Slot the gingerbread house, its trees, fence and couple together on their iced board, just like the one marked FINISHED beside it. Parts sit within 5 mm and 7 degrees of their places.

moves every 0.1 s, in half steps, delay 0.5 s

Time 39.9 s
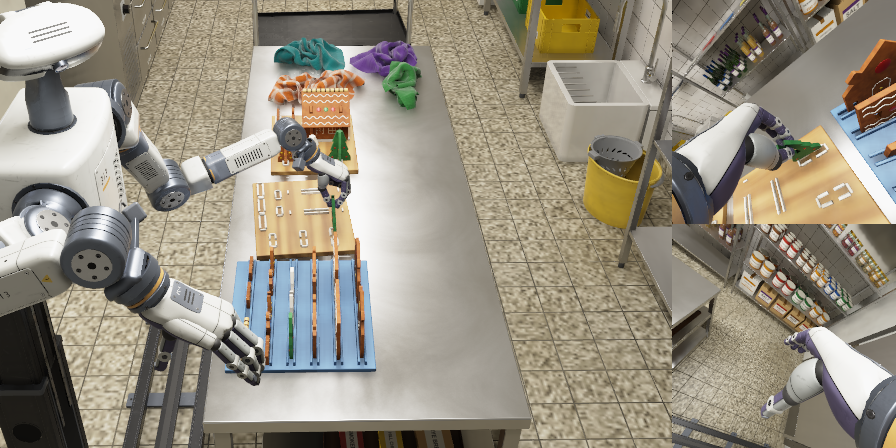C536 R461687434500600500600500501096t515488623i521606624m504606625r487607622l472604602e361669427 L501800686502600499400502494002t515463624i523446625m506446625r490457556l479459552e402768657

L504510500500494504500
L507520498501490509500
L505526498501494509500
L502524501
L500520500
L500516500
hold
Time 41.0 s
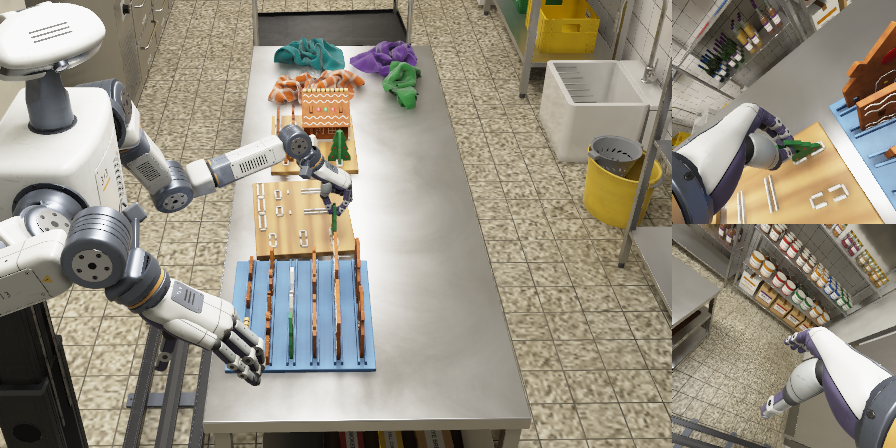C536 R461687434500600500600500501096t515488623i521606624m504606625r487607622l472604602e361669427 L502806686497600499401497489002t515463624i523446625m506446625r490457557l479460552e405768656

L500504500
L500506500
L501506498
hold
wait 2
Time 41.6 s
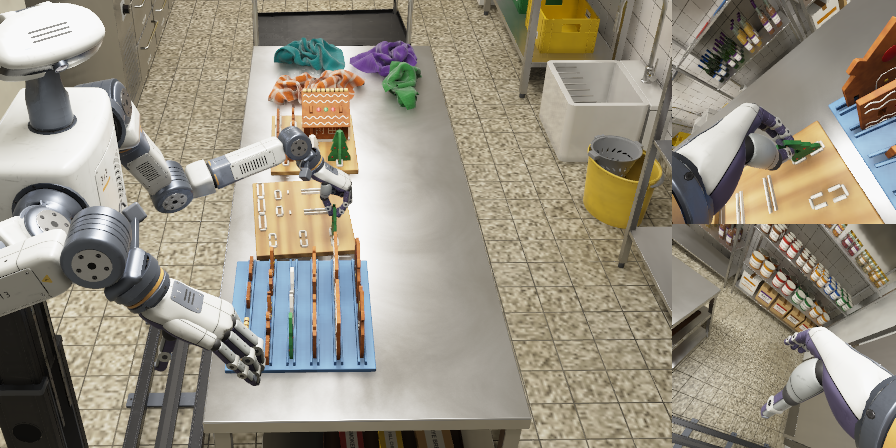C536 R461687434500600500600500501096t515488623i521606624m504606625r487607622l472604602e361669427 L502806686497600500401497489002t515463624i523446625m506446625r490457557l479460552e404768655

Lt500495498i500502499m500503498
Lt499500500i500500501m500501500
Lt500502500i500498500m500498500
Lt500504500i500496500m500496500
Lt500508500i501489500m500490500r500501502l500500502
Lt500508500i500491500m500491500r500502504l500501504
Lt500504500i500495500r500501503l500501503
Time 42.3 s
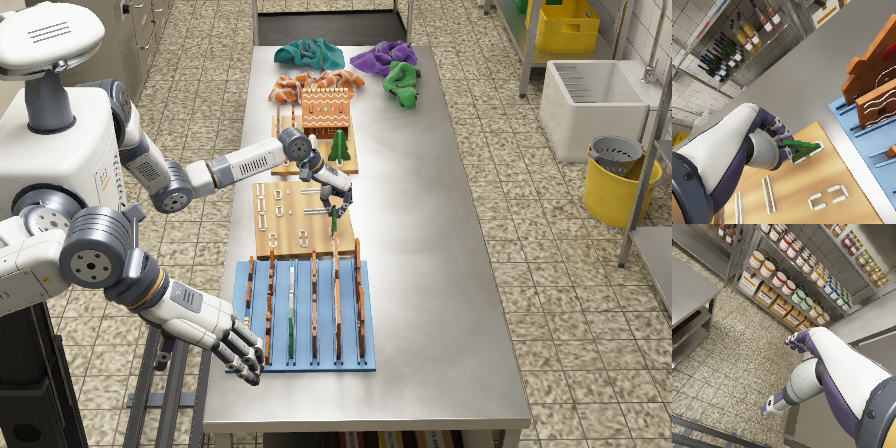C536 R461687434500600500600500501096t515488623i521606624m504606625r487607622l472604602e361669427 L502807686497600500401497489003t515463624i523445625m506445625r490457557l479460552e405768655

Lr500503504l501501503
Lr500502504l500500502
hold
L500488500r500500502l500500502
L500470500r500500502
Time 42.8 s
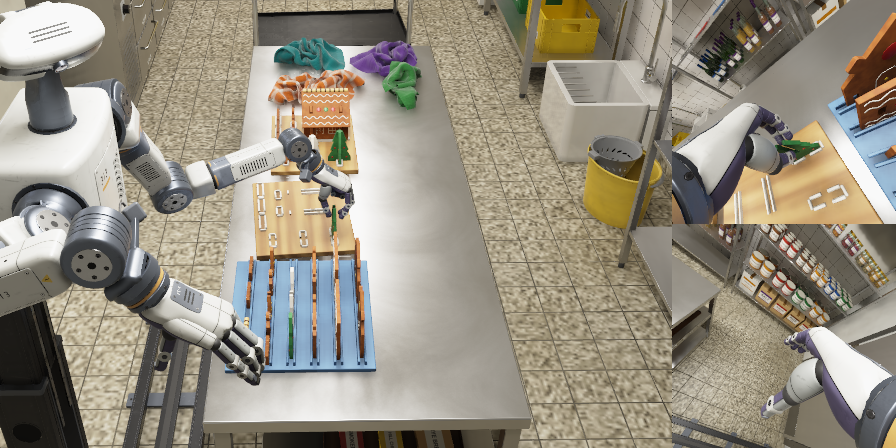C536 R461687434500600500600500501096t515488623i521606624m504606625r487607622l472604602e361669427 L502808686497600500401497489019t515471625i524436626m506437625r490458559l479460554e405768655

L502448501
L502434501r500499501l500500501
L502430501r500499501
L500440500
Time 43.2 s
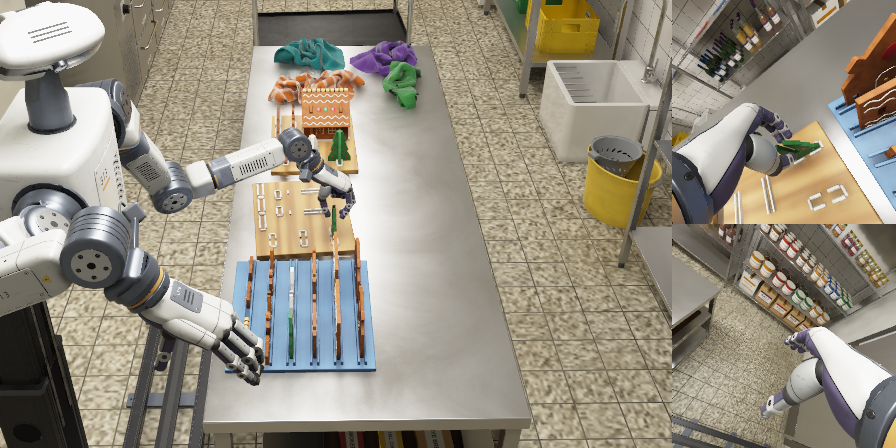C536 R461687434500600500600500501096t515488623i521606624m504606625r487607622l472604602e361669427 L502807686497600500401497489021t515472625i523435625m506435625r490461563l479461557e405768655

L502458501
L500482500
L500496500
hold
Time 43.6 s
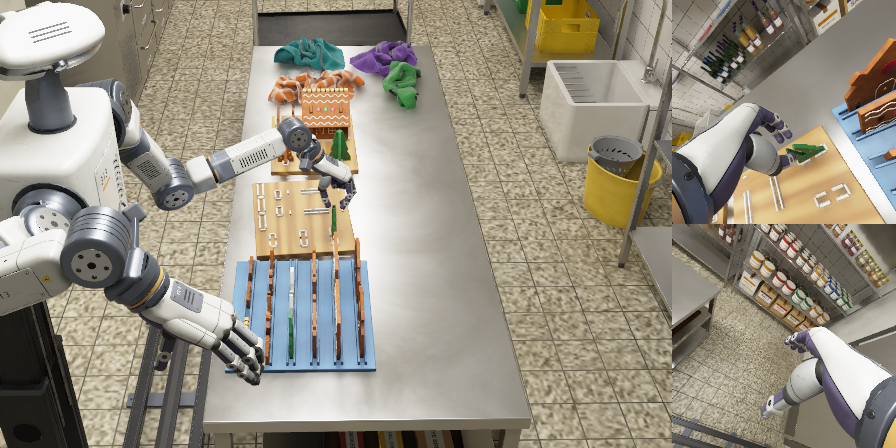C536 R461687434500600500600500501096t515488623i521606624m504606625r487607622l472604602e361669427 L502798686497600500401497489021t515472625i523435625m506435625r490461565l479461559e405767657

hold
Lt500512500i500488500m500488500
Lt500524500i500476500m500477500
Lt500533500i500467500m500469501
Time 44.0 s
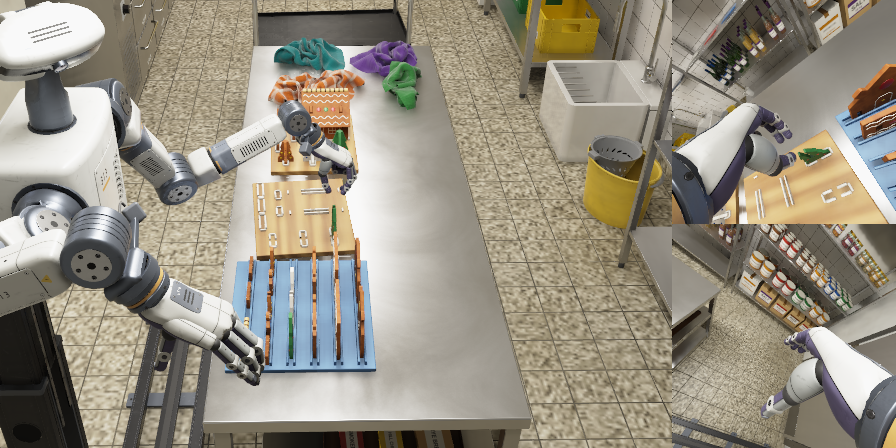C536 R461687434500600500600500501096t515488623i521606624m504606625r487607622l472604602e361669427 L503789686497600500401497489021t515472625i523435625m506435625r490460566l478461560e407765660

Lt500530498i500474500m500470500
hold
Li500492498
hold
Li500497499
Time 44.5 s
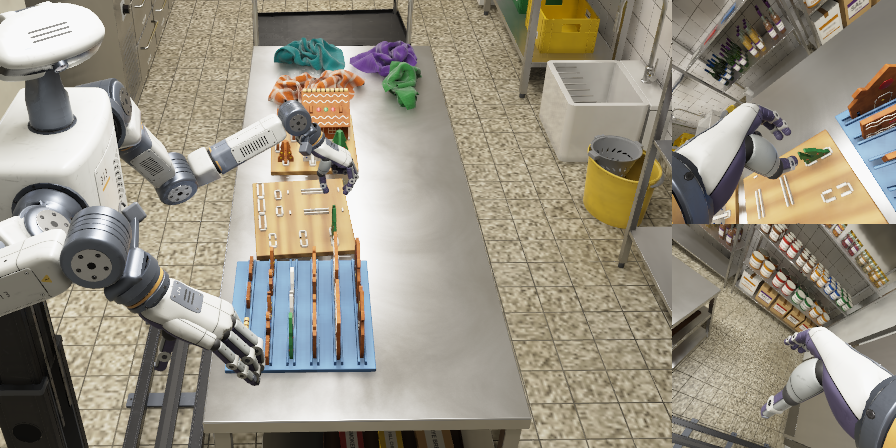C536 R461687434500600500600500501096t515488623i521606624m504606625r487607622l472604602e361669427 L503789686497600500401497489043t515482625i524424626m506423625r490460566l478461560e407765660

hold
hold
hold
hold
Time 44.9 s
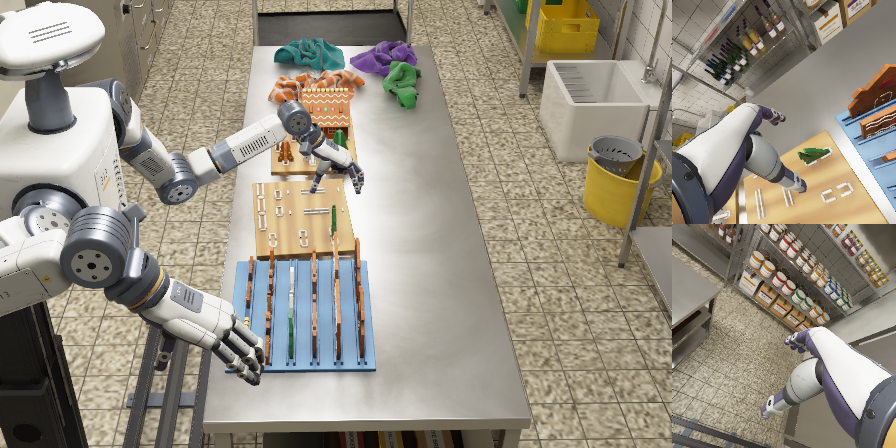C536 R461687434500600500600500501096t515488623i521606624m504606625r487607622l472604602e361669427 L503789686497600500401497489096t515511623i524397625m506394625r490460566l478461560e407765660

L495486485t500484501i500512501m500512500
L490472466
L481472439501500498500t500486501i500513500m500512500
L473482414501502498500t500488500i500511500m500512500e475526465
L468492400500504500500t500486500i500512500m500512500e471530454
L466500394500504500500t500487500i500512500m500512500
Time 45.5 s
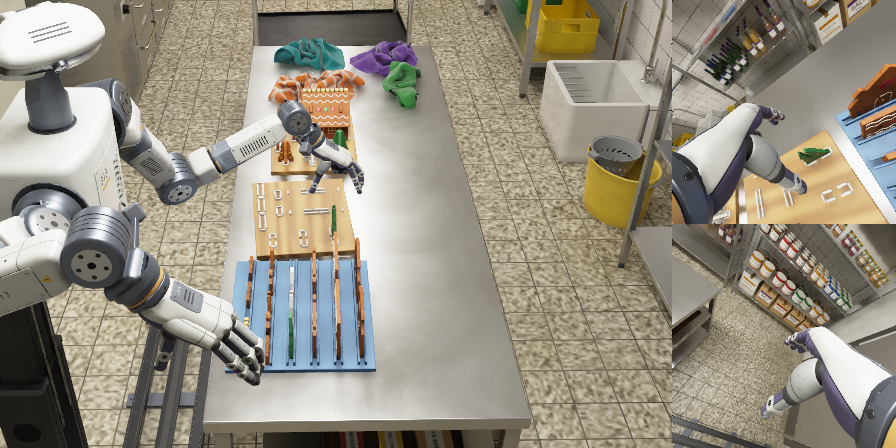C536 R461687434500600500600500501096t515488623i521606624m504606625r487607622l472604602e361669427 L503789686497600500401497489096t515512623i524394624m506394625r490460566l478461560e407765660

L467506393500504500500t500489500i500512500m500512500
L467512393498504499500t500491500i500512500m500512500
L466514394498504499500t500491500i500512500m500512500
L465518392t500501500i500501500m500501500
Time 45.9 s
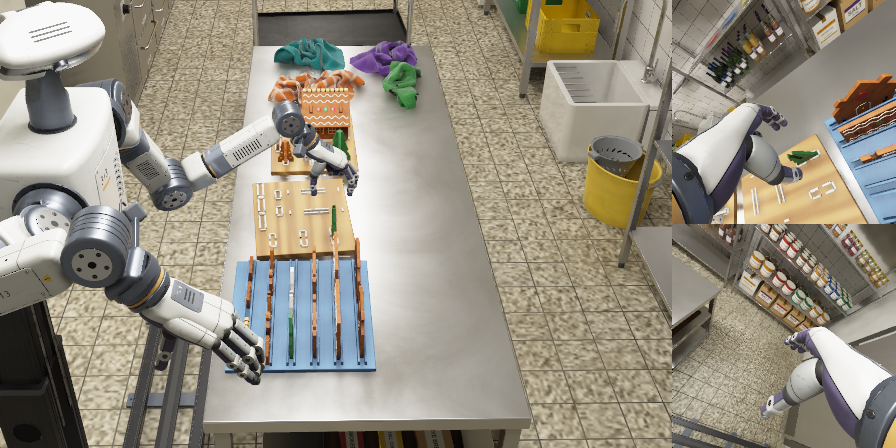C536 R461687434500600500600500501096t515488623i521606624m504606625r487607622l472604602e361669427 L499784675498600500401498490069t515494625i524411625m506409625r490460566l478461560e403768656

L467520393500504500500t501495499i500503499m500503499r500500499l500499499
L468524395t500499500i500501500r499500500l500499500e461512463
L466528399498504499500t501494499i500505500m500505499r500500499l501500499e459506478
L468532401498504499500t501492498i500505499m500505499r500500497l501500498e461502491
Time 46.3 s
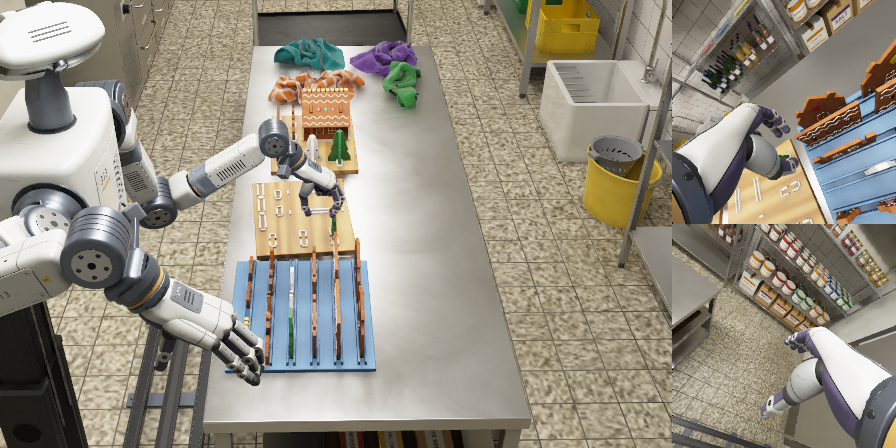C536 R461687434500600500600500501096t515488623i521606624m504606625r487607622l472604602e361668427 L492785652499600500400499492038t515479625i524426625m506425626r490460566l478461560e396774646

L471536414498504499500t500499500i500501500m500499501r500500501l500500501e468500498
L476538429t500498500i500501500m501500500r500500501l500500501e473500492
L484540449t499502501i500499501m500501501r500500502e479500498
L491534469500502500500t500499500i500501500m500502500e490496515
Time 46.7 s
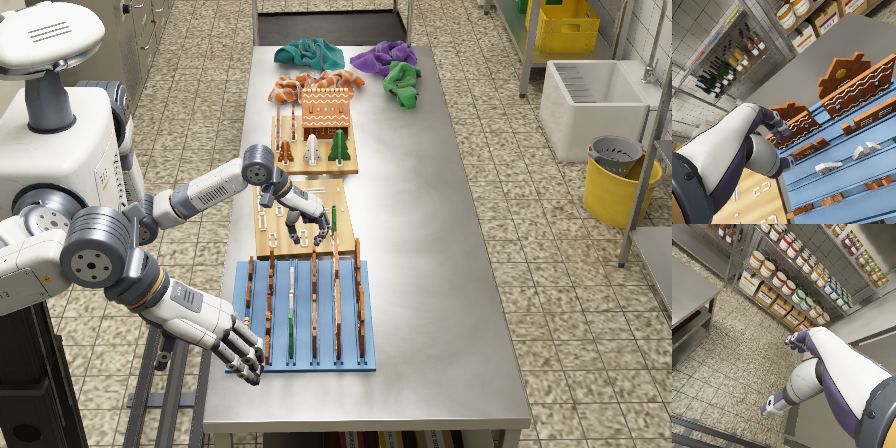C536 R461687434500600500600500501096t515488623i521606624m504606625r487607622l472604602e361668427 L485789630499600501400499495028t515474624i524432625m506431625r490460566l478461559e388778636

L496522488t500501500e496496520
L499508497m500501500
hold
hold
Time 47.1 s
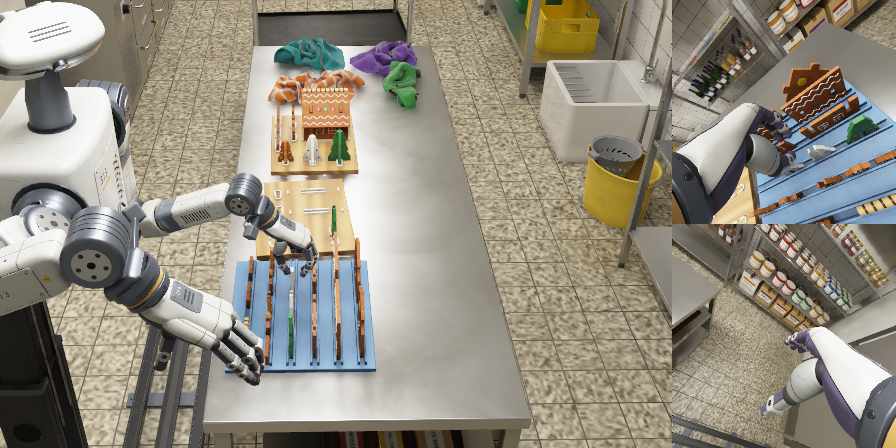C536 R461687434500600500600500501096t515488623i521606624m504606625r487607622l472604602e361668427 L479796611500600500400500497021t516470624i524435625m506432625r490460566l479461559e381778634

L500510500
L500522500
L500530500i500499500
L500530500
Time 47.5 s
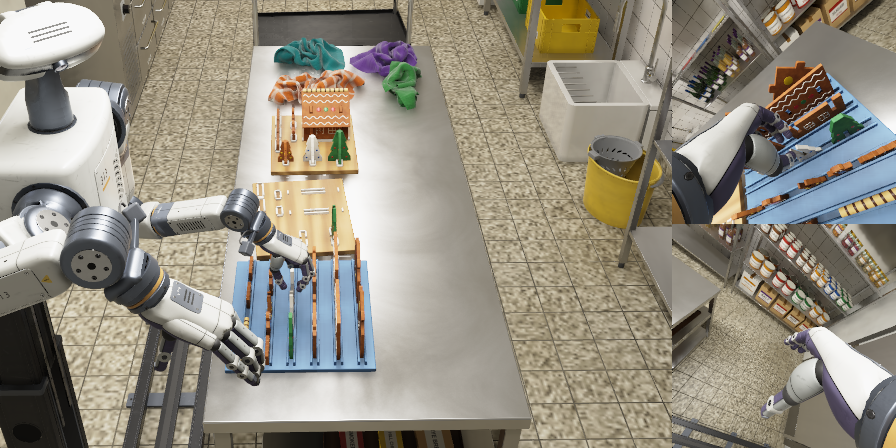C536 R461687434500600500600500501096t515488623i521606624m504606625r487607622l472604602e361668427 L478801607500600500400500498020t515471624i524436625m506434625r490460566l479461559e379777636

L500526500
L500524500499500502500
L500520500
L500516500
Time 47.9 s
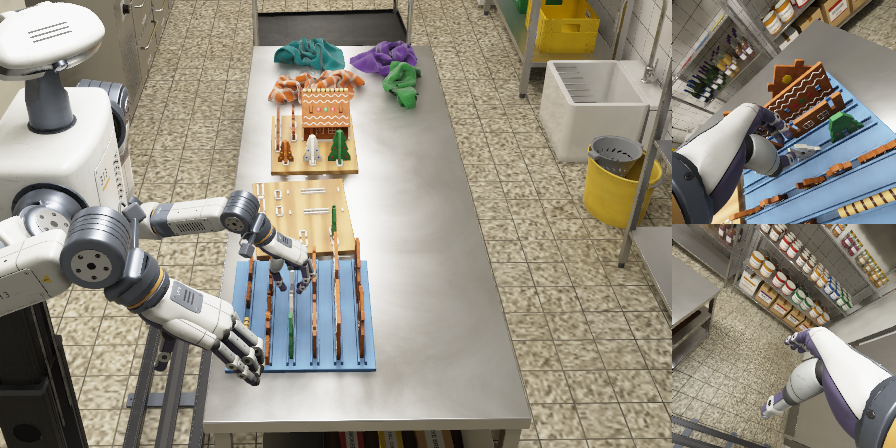C536 R461687434500600500600500501096t515488623i521606624m504606625r487607622l472604602e361668427 L478803607500600500400500498020t515471624i524436625m506435625r490460566l479461559e379777636

hold
L500502500
hold
hold
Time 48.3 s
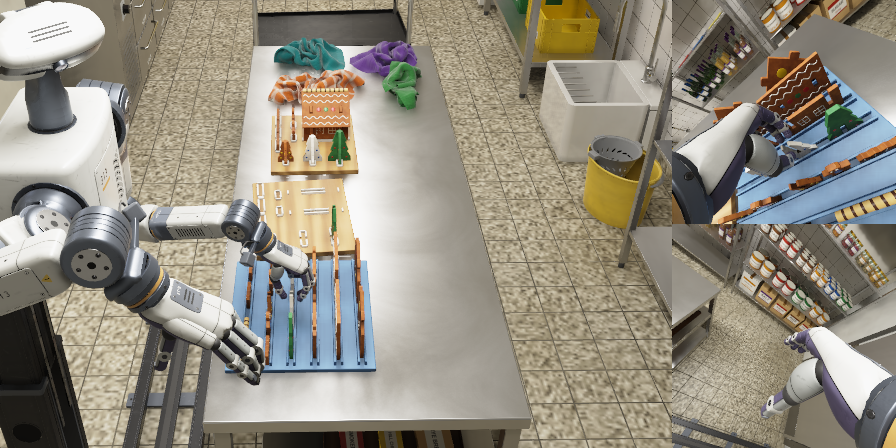C536 R461687434500600500600500501096t515488623i521606624m504606625r487607622l472604602e361668427 L478809607500600500400500498021t515471624i524435625m506435625r490460566l479461559e377777636

Lt500497500i500504500m500505500
hold
Lt500497501i500504500m500505500
Lt500497501i500504500m500505500
Lt500497500i500504500m500505500
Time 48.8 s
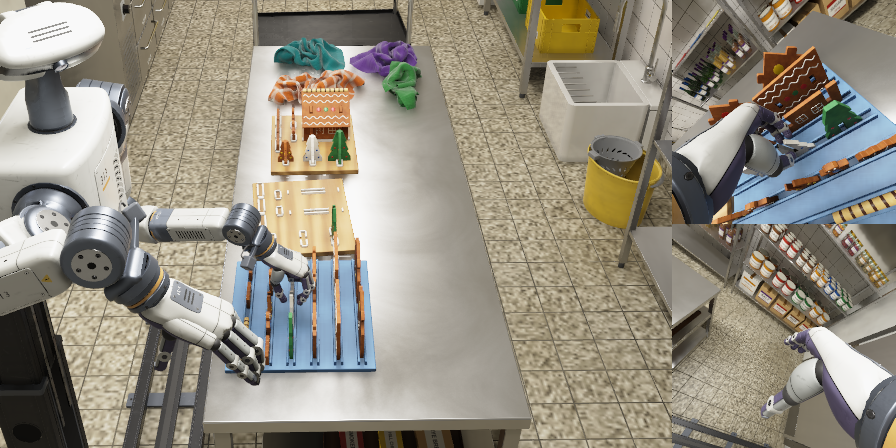C536 R461687434500600500600500501096t515488623i521606624m504606625r487607622l472604602e361668427 L477811607499600500400499498021t515471624i524435625m506435625r490460566l479461559e377777635

Lt500495500i500504500m500505500
Lt499495500i500505500m500505500
Lt499495500i500505500m500505500
Lt500500499i500505500m500500499
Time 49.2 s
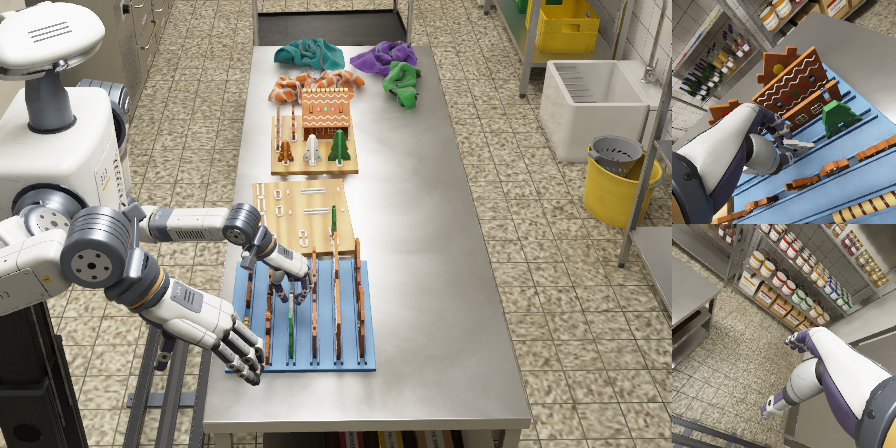C536 R461687434500600500600500501096t515488623i521606624m504606625r487607622l472604602e361668427 L477811607499600500400499498013t515468624i524439625m506440625r490460566l479461559e377777636

Lt500496499i500501500m500502499
Lt501491497i499501499m500504498r500500499
Lt501486496i499503498m500506498r500500497l500500497
Lt501486496i499505498m499507497l501500497
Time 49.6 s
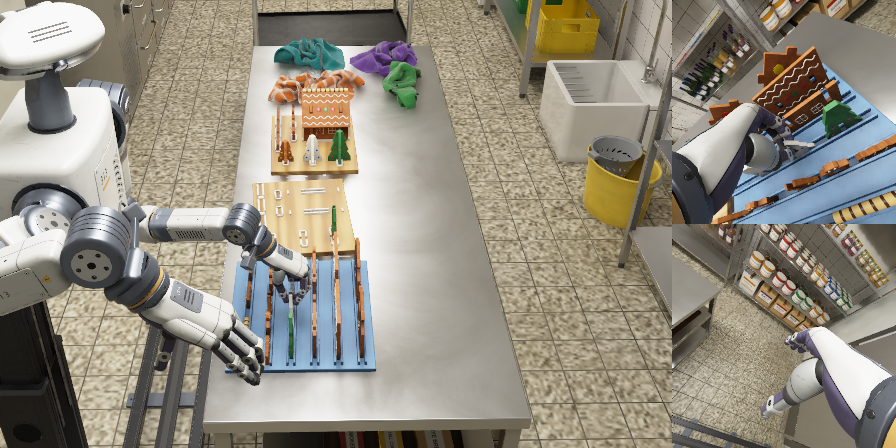C536 R461687434500600500600500501096t515488623i521606624m504606625r487607622l472604602e361668427 L478811607499600500400499498004t515464625i524444625m506445626r490460566l479461559e377777636

Lr500500497
L500490500r500500497l501499498
L500474500t501488496l501500498
L502450501r500500497l500500498
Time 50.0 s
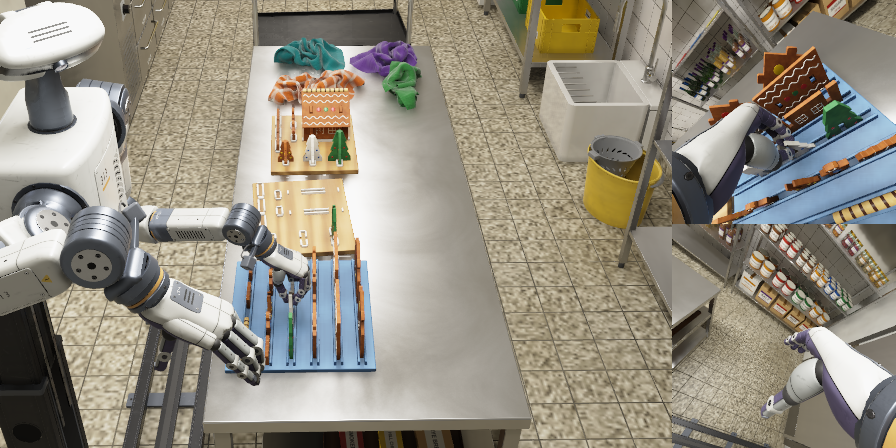C536 R461687434500600500600500501096t515488623i521606624m504606625r487607622l472604602e361668427 L478811607499600500400499498003t515464625i524445626m506446626r490460566l479461559e377777636

L499430502r500500497l500500498
L501412509
L503402520i498506498r500499498l500499498
L504404540500498500500
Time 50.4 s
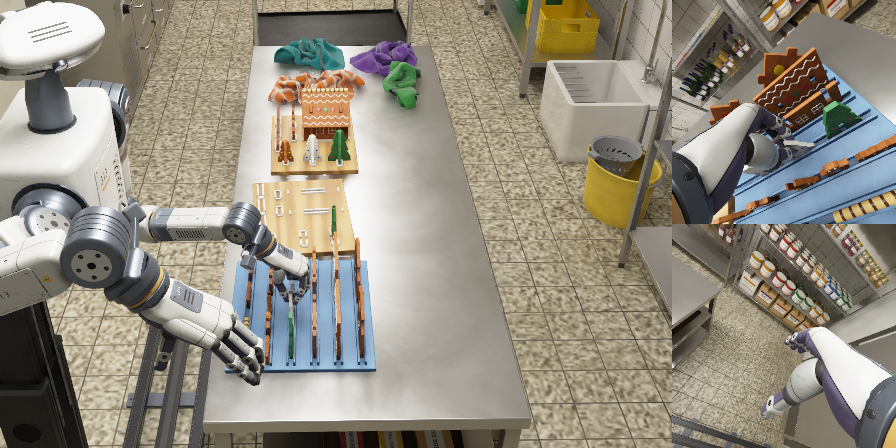C536 R461687434500600500600500501096t515488623i521606624m504606625r487607622l472604602e361668427 L477810607499600500400499498001t515462625i524445625m506446626r490460562l479460556e377777636

L503416563
L504436588500498500500r499499499l500499499
L507460604
L505484607
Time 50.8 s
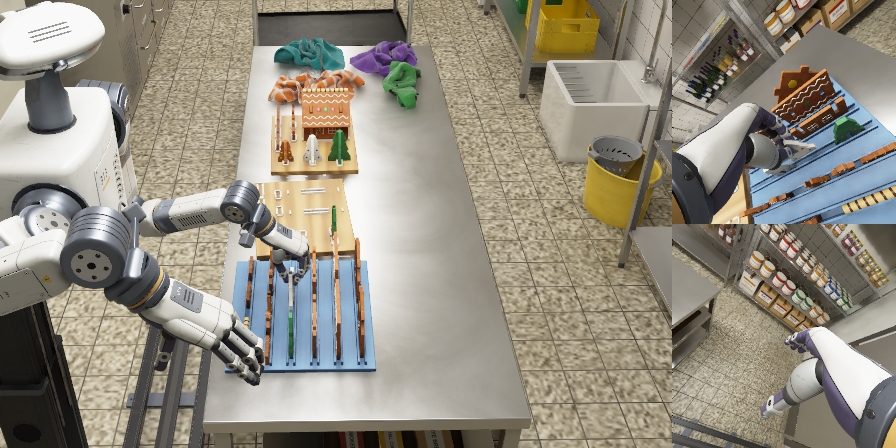C536 R461687434500600500600500501096t515488623i521606624m504606625r487607622l472604602e361668427 L478794609500600500400500498001t515462625i524445625m506446626r490460559l479460553e381777636

L506500612501498498500t500488496r500499499
L506516612
L506526612
L505534607500498500500
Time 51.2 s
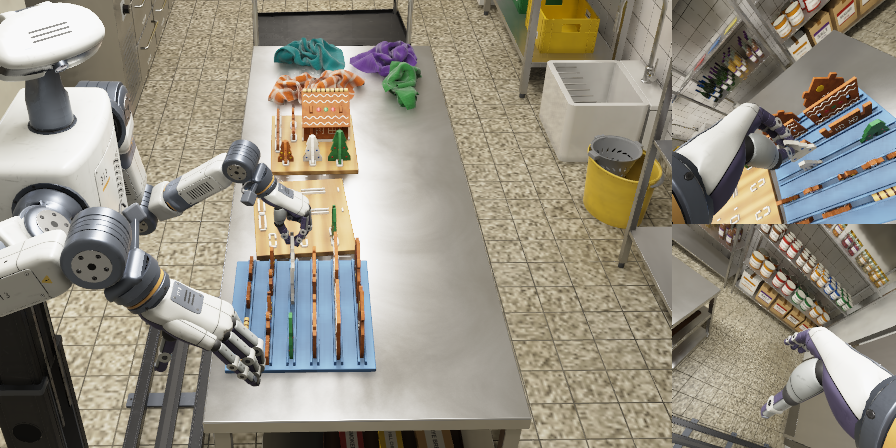C536 R461687434500600500600500501096t515488623i521606624m504606625r487607622l472604602e361668427 L479778623500600500400500497001t515462625i523445626m506446626r490459557l478459552e389775643

L506542605
L506548601501498498500
L505556598501498498500
L504558589
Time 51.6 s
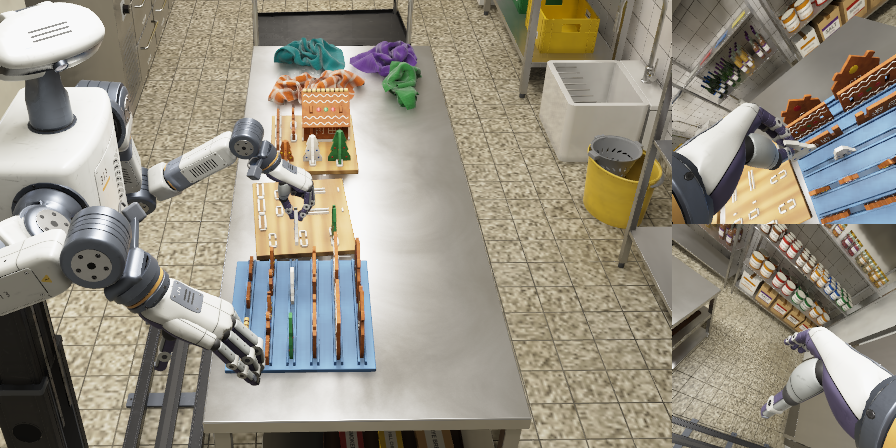C536 R461687434500600500600500501096t515488623i521606624m504606625r487607622l472604602e361668427 L480779646501600500400501496001t515462625i523445626m506446626r490458556l478459551e385771654

L503556574501498498500
L502552556
L501546535
L501532515
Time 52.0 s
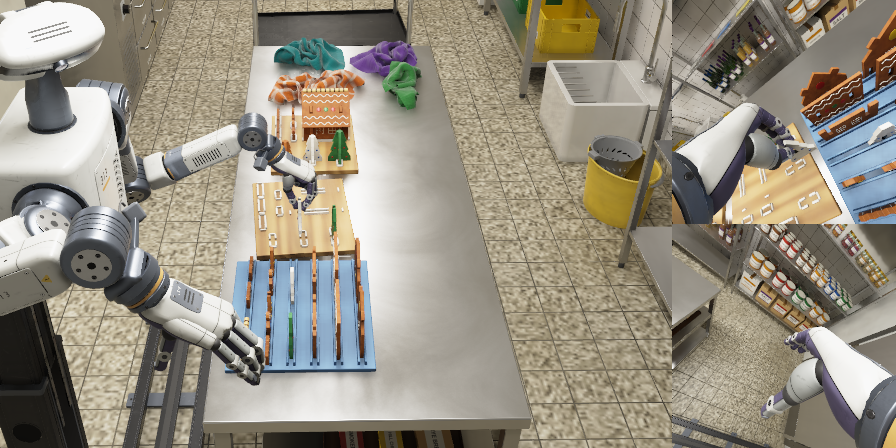C536 R461687434500600500600500501096t515488623i521606624m504606625r487607622l472604602e361668427 L481788668501600499400501495001t515462625i523445626m506446626r490458556l478459551e380767661

L500514504e504506491
hold
hold
hold
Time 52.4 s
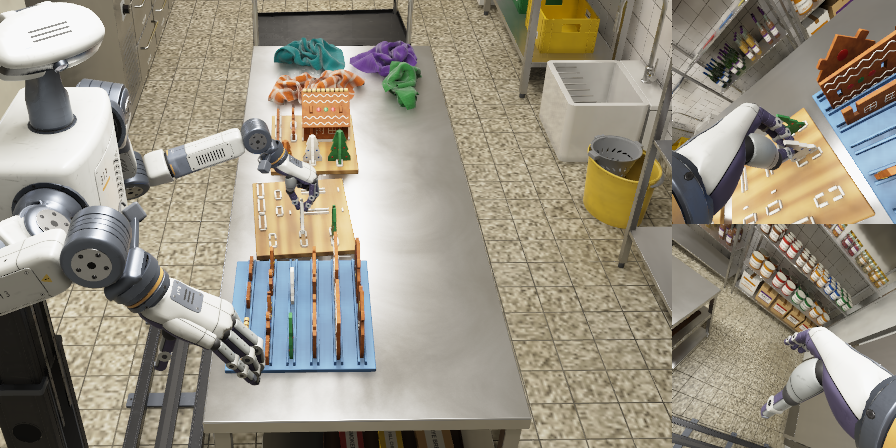C536 R461687434500600500600500501096t515488623i521606624m504606625r487607622l472604602e361668427 L481800683502600499400502494001t515462625i523445626m506446626r490458556l478459551e378765663

Lt500489496r500499499l501501501
hold
hold
Ll501501501
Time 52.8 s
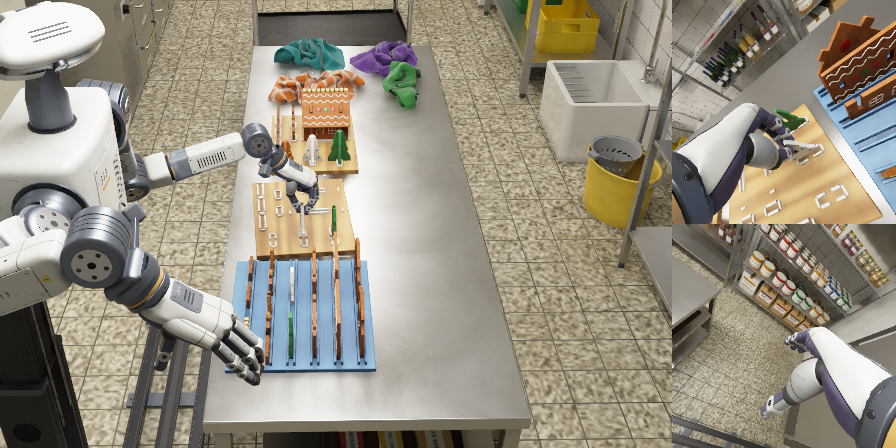C536 R461687434500600500600500501096t515488623i521606624m504606625r487607622l472604602e361668427 L482803684502600499400502494001t515462625i523445626m506446626r490458556l478459551e379766662

hold
hold
hold
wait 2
L503510499500498500500
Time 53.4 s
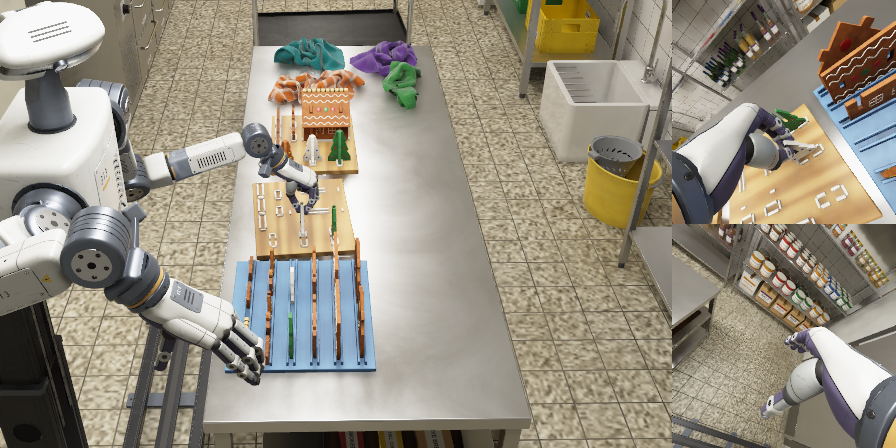C536 R461687434500600500600500501096t515488623i521606624m504606625r487607622l472604602e361668427 L482803684502600499400502494001t515463624i523446625m506446626r490457556l479460552e379766662

L504520500500496500500
L504524500500496500500
L502524501
L500520500
L498516499
hold
L500502500
hold
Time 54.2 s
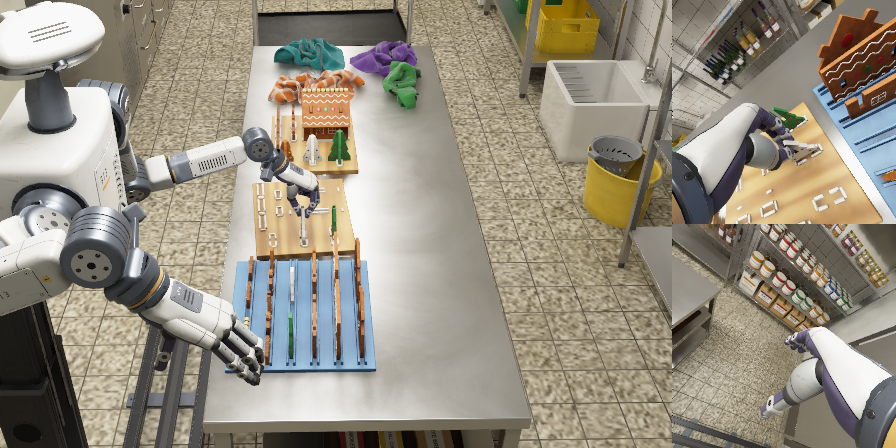C536 R461687434500600500600500501096t515488623i521606624m504606625r487607622l472604602e361668427 L482806684502600499400502492001t515463624i523446625m506446626r490457556l479460552e379767661

hold
L500504500
L500506500
L500506500
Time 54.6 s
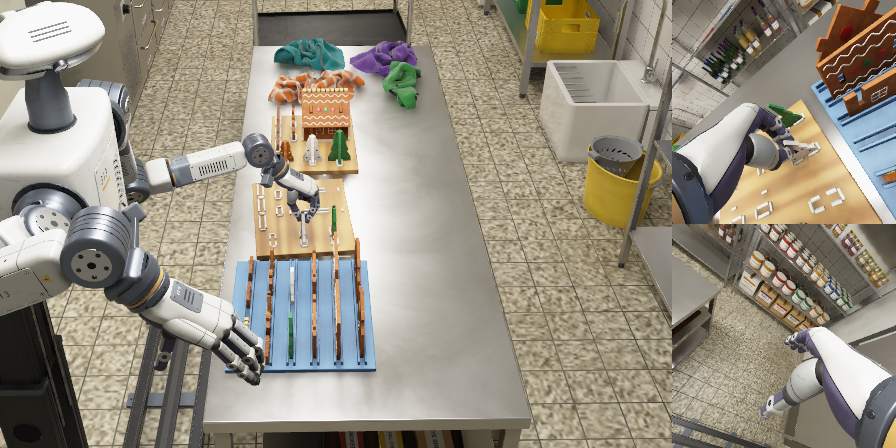C536 R461687434500600500600500501096t515488623i521606624m504606625r487607622l472604602e361668427 L482809684502600499400502491001t515463624i523446625m506446626r490457556l479460552e379768660

hold
hold
Lt500491498i499504499m500505498l500501501
Lt500497499i500501499m500502499l500500501
Lt500501500i500499500m500499500l500499500
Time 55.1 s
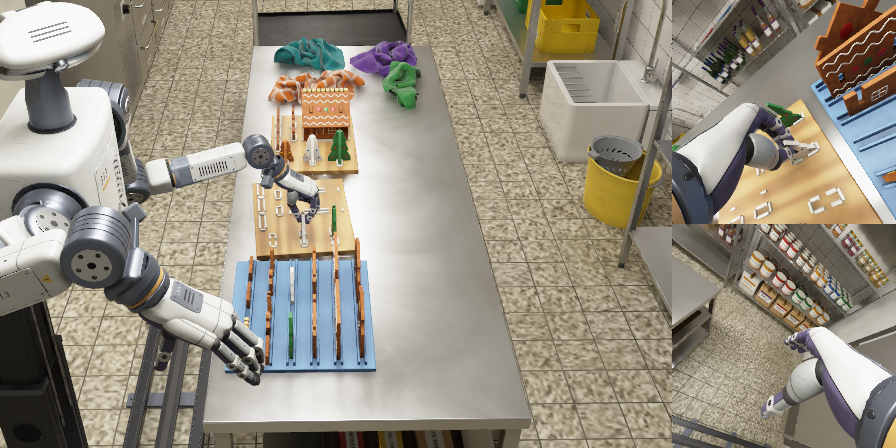C536 R461687434500600500600500501096t515488623i521606624m504606625r487607622l472604602e361668427 L482810684502600499400502491001t515463624i523446625m506446626r490457556l479460552e379768660

Lt500503500i500497500m500497500l500499500
Lt500505500i500495500m500495500
Lt500510500i500490500m500488500r500502504l501501502
Lt500506500i500492500m500491500r500501504l501501504
Lm500495499r500502507l500501503
Ll500500502
Lt501499500r500500503l500500502
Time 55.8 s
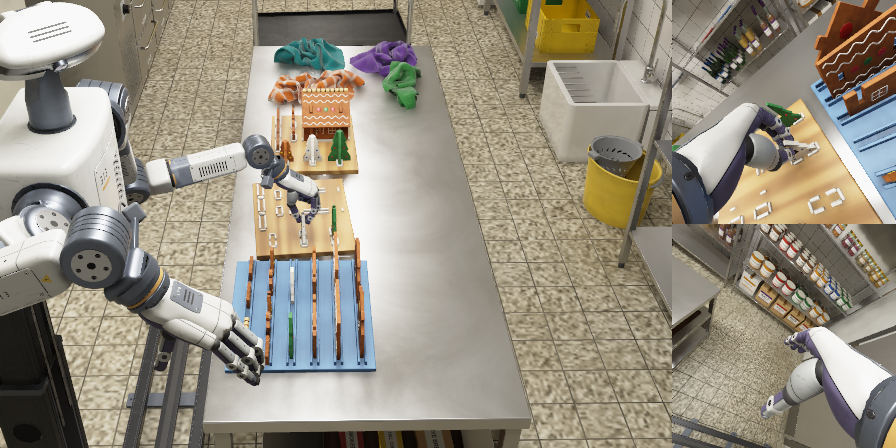C536 R461687434500600500600500501096t515488623i521606624m504606625r487607622l472604602e361668427 L482810684502600499400502491006t515465625i523444625m506444626r490457556l478460553e379768660

L500496500r500500502
L500480500r500500502l501500502
L500462500
L500444500r500500502l500500502
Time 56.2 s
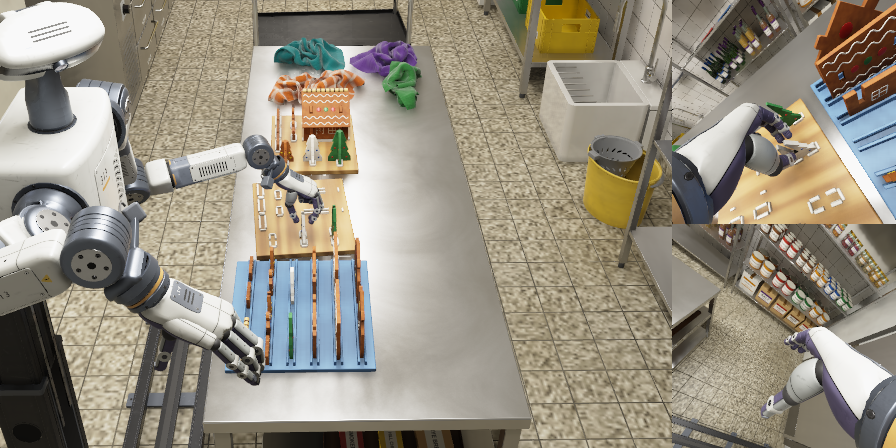C536 R461687434500600500600500501096t515488623i521606624m504606625r487607622l472604602e361668427 L482810684502600499400502491022t514472625i523435625m506435625r490459562l478461556e379768659

L497434501l500500501
L498436499
L498450499
L500472500
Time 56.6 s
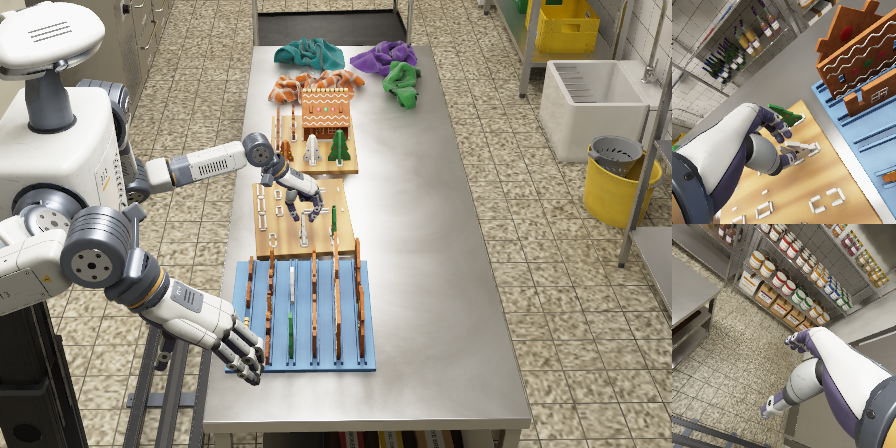C536 R461687434500600500600500501096t515488623i521606624m504606625r487607622l472604602e361668427 L482808684502600499400502491021t515471625i523435625m506435625r490459565l479461558e379768660

hold
hold
hold
Lt500512500i501488500m500488500
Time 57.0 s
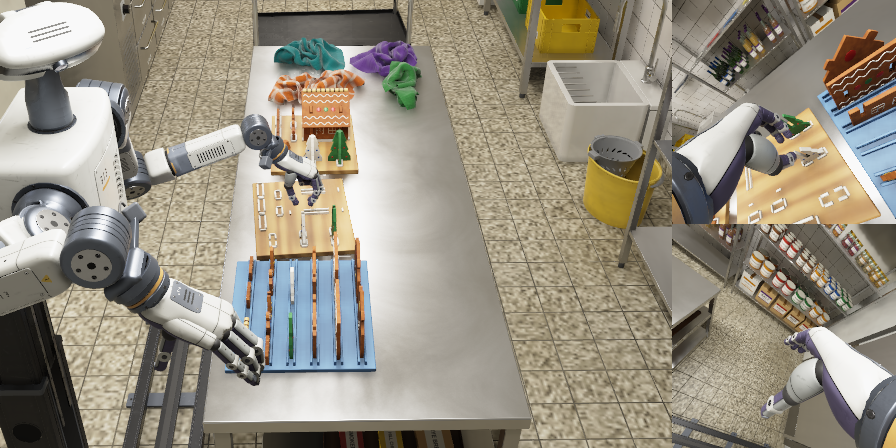C536 R461687434500600500600500501096t515488623i521606624m504606625r487607622l472604602e361668427 L482795684502600500400502491021t515471625i523435625m506435625r490459566l479461560e379765664

Lt500524500i501476500m500477501
Lt500534500i500467500m500469501
Lt500530498i499474500m500470500
hold
Li500493498
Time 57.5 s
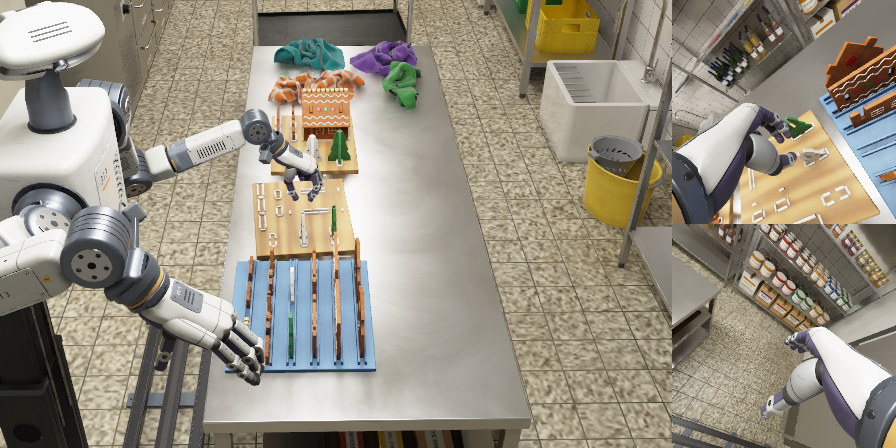C536 R461687434500600500600500501096t515488623i521606624m504606625r487607622l472604602e361668427 L482793684502600499400502491022t515471625i523434625m506434625r490459566l479461560e380765665

Lt500503499
hold
hold
L496486488t500484502i500512501m500512500
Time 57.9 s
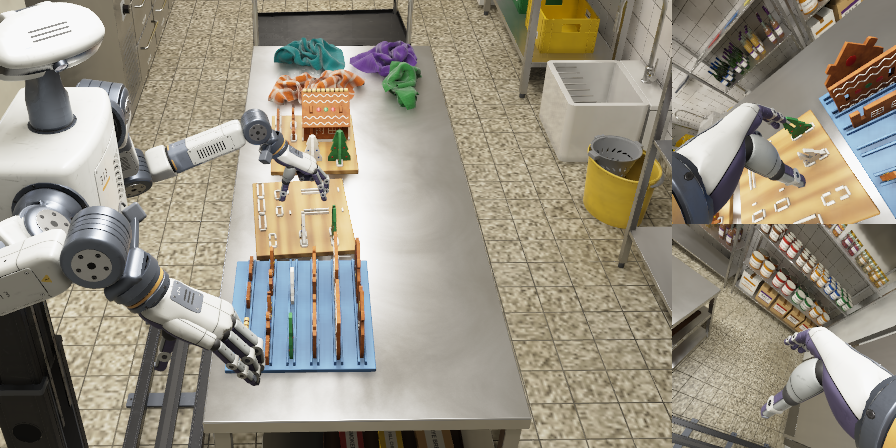C536 R461687434500600500600500501096t515488623i521606624m504606625r487607622l472604602e361668427 L482793684502600499400502491094t515508624i523398626m506398626r490459566l479461560e380765665

L492472471
L487472446500502500500t500486501i500511500m500511500
L480482424t500491499i500508499m500511499
L478492408500502500500t500491499i500509499m500512499
L476500401500502500500t500488500i500510500m500512500e482522459
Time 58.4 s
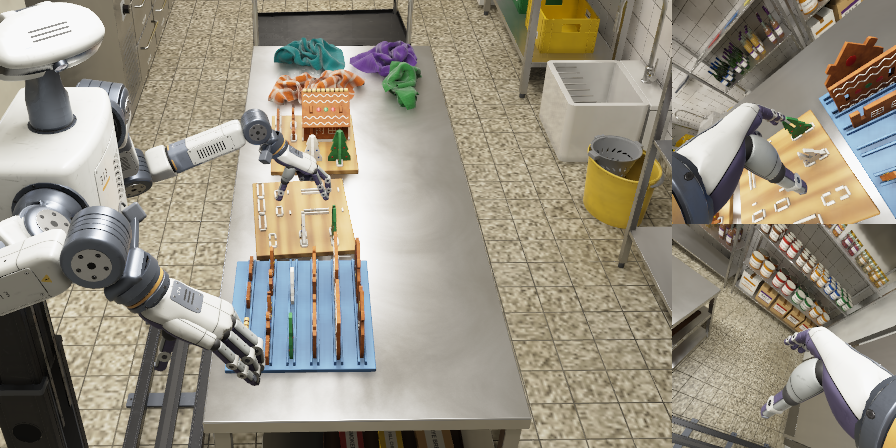C536 R461687434500600500600500501096t515488623i521606624m504606625r487607622l472604602e361668427 L482793684502600499400502491096t515512623i523396625m506394626r490459566l479461560e380765665

L475508398499504502500t500488500i500512500m500512500e481524454
L476510396t500490500i500512500m500512500e482522452
L476514401499502502500t500491500i500512500m500512500e482518452
L476518401499502502500t500491500m500511500e481518450
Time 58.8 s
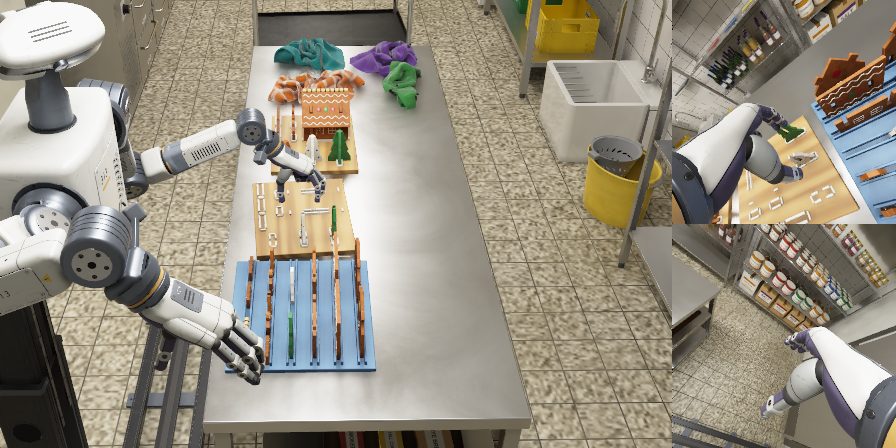C536 R461687434500600500600500501096t515488623i521606624m504606625r487607622l472604602e361668427 L479788673502600500400502492070t515494625i523411626m506408625r490459566l479461560e377766662

L475522398499504502500t500496500i500505500m500504500e481518445
L477526399t500497500i500504500m500503500
L478530403500504500500i500502500r500500499
L478534408t500493498i500504499m500504499r500500498l500499498
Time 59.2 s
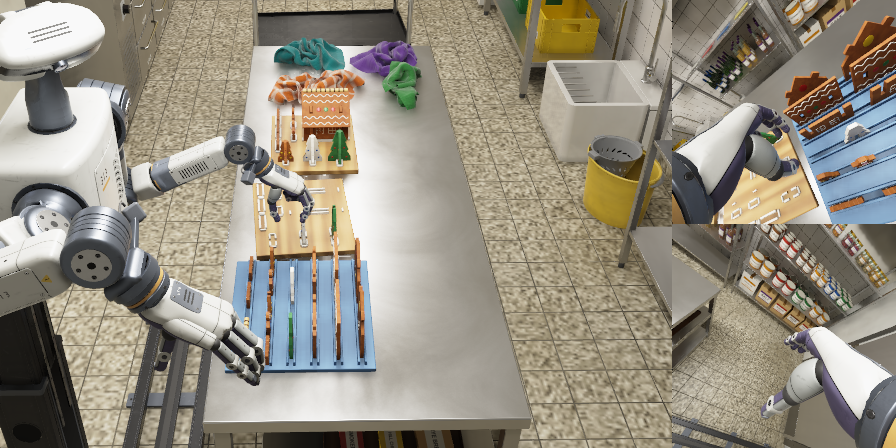C536 R461687434500600500600500501096t515488623i521606624m504606625r487607622l472604602e361668427 L474789652502600500400502494041t515481624i523425625m506424625r490459566l479461560e373770653

L480536419499502502500t500498500i500502500m500501500r500501500l501500500e479502477
L485536434499502502500i501500500r500500501l500500501e487498495
L489538457r500500501l500500501e487498495
L493536474i500499500
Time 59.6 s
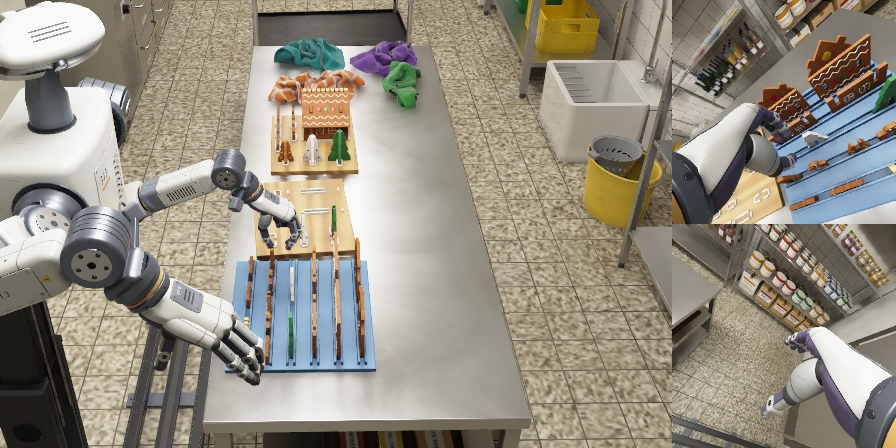C536 R461687434500600500600500501096t515488623i521606624m504606625r487607622l472604602e361668427 L469793631501600500400501496025t515474625i523434626m506433625r490459566l479461560e369774642

L498520489
hold
hold
hold
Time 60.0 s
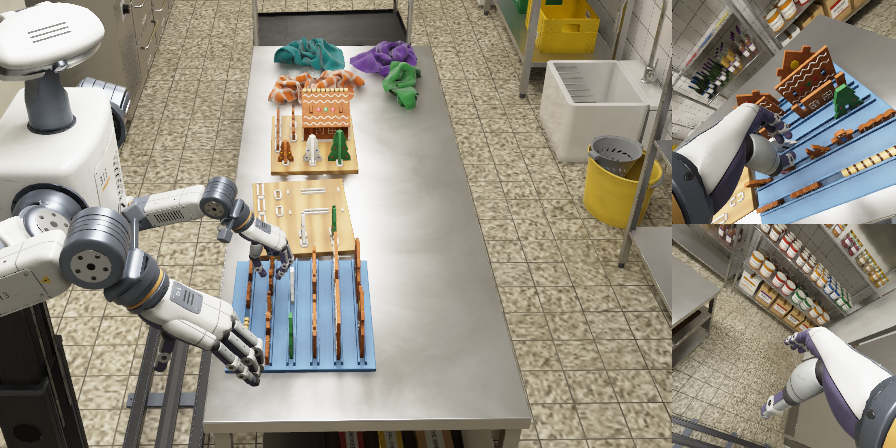C536 R461687434500600500600500501096t515488623i521606624m504606625r487607622l472604602e361668427 L465800614500600500400500498019t515471624i524436625m506436625r490460566l479461559e364775635

L500514500
L500530500
L500536500
L500532500
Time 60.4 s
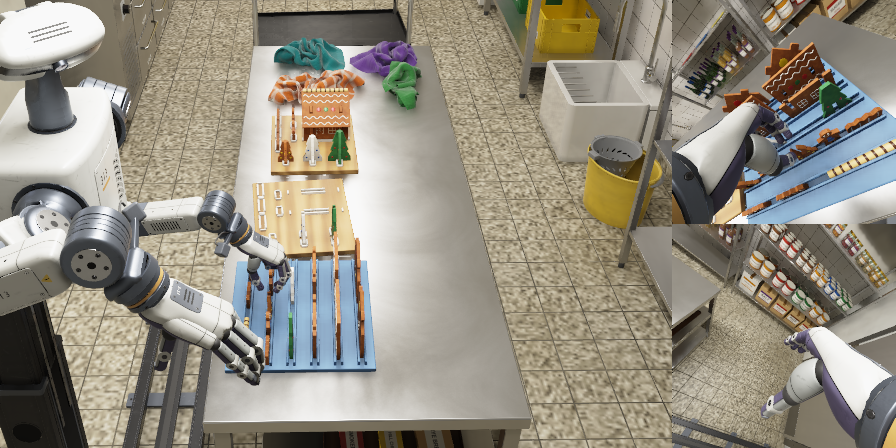C536 R461687434500600500600500501096t515488623i521606624m504606625r487607622l472604602e361668427 L464805611500600500400500498021t515471625i524435625m506435625r490460566l478461560e363775633

L500526500
L500520500
L500512500
L500504500
